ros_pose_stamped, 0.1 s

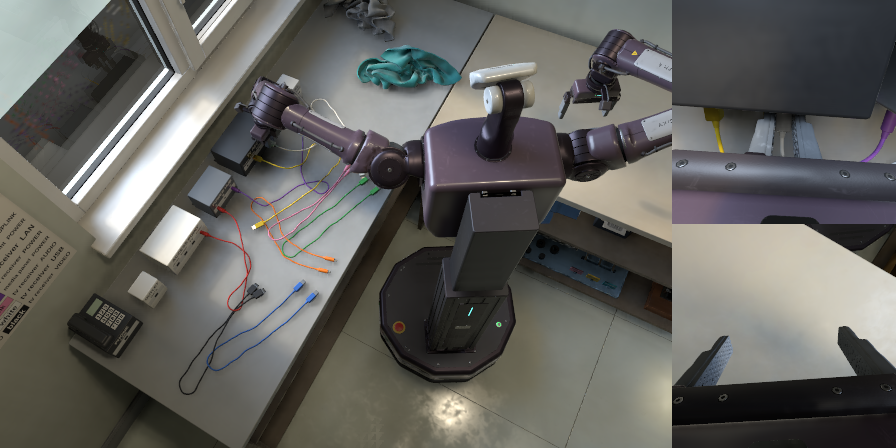R 328 -340 233, 0 0 -100, 0 100 0, 110. L 413 592 48, 4 6 -100, 86 -50 0, 16. Base. Camera -612 258 1561, 43 7 -90, -1 -100 -8
right_pose: {position: {x: 0.3278, y: -0.3396, z: 0.2326}, orientation: {x: 0.000, y: -1.000, z: -0.002, w: 0.000}}
right_gripper: {position: 0.1100}
left_pose: {position: {x: 0.4125, y: 0.5921, z: 0.0484}, orientation: {x: -0.866, y: -0.498, z: -0.032, w: 0.018}}
left_gripper: {position: 0.0164}
base: {forward: 0.0000, left: 0.0000, turn_left: 0.000}

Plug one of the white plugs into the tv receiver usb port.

right_pose: {position: {x: 0.3297, y: -0.3359, z: 0.2330}, orientation: {x: 0.000, y: -1.000, z: 0.000, w: 0.001}}
left_pose: {position: {x: 0.4134, y: 0.5937, z: 0.0456}, orientation: {x: -0.866, y: -0.498, z: -0.033, w: 0.019}}
left_gripper: {position: 0.0089}
base: {forward: 0.0003, left: 0.0006, turn_left: 0.000}
